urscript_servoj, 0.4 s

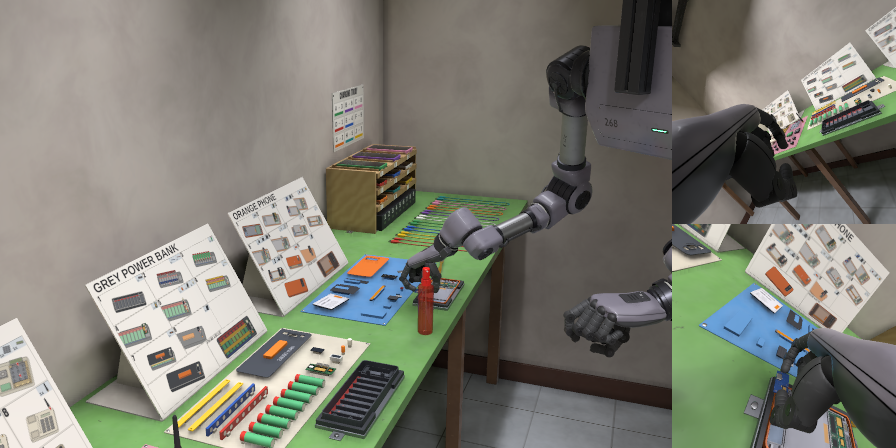R joints -23 15 102 -22 -64 73, 312 -435 37, 0 0 -100, 53 -85 0, 13, tips 15 26 108, 22 64 109, 5 44 67, -12 41 59, -27 39 54. L joints -21 15 129 36 -42 -22, 428 230 203, 45 -22 -87, -79 36 -50, 10, tips 16 -29 108, 22 -64 110, 5 -43 74, -11 -40 66, -27 -37 59. Torso joints 682. Base. Camera 1262 996 758, -42 -86 -30, -89 45 -2
servoj([-0.4049, 0.2650, 1.7873, -0.3814, -1.1178, 1.2794]) # right
rq_move(221) # right
set_thumb([0.015, 0.026, 0.108]) # right
set_index([0.022, 0.064, 0.109]) # right
set_middle([0.005, 0.044, 0.067]) # right
set_ring([-0.012, 0.041, 0.059]) # right
set_little([-0.027, 0.039, 0.054]) # right
servoj([-0.3737, 0.2612, 2.2547, 0.6238, -0.7372, -0.3813]) # left
rq_move(228) # left
set_thumb([0.016, -0.029, 0.108]) # left
set_index([0.022, -0.064, 0.110]) # left
set_middle([0.005, -0.043, 0.074]) # left
set_ring([-0.011, -0.040, 0.066]) # left
set_little([-0.027, -0.037, 0.059]) # left
set_torso([0.682])
set_base([0.000, 0.000, 0.0000])

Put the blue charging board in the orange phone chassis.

servoj([-0.5211, 0.2215, 1.8231, -0.4508, -1.0547, 1.3314]) # right
rq_move(229) # right
set_thumb([0.015, 0.028, 0.107]) # right
set_index([0.022, 0.060, 0.108]) # right
set_ring([-0.011, 0.041, 0.059]) # right
servoj([-0.3731, 0.2591, 2.2546, 0.6216, -0.7377, -0.3821]) # left
rq_move(227) # left
set_thumb([0.015, -0.028, 0.108]) # left
set_index([0.023, -0.064, 0.110]) # left
set_ring([-0.012, -0.040, 0.065]) # left
set_little([-0.027, -0.038, 0.059]) # left
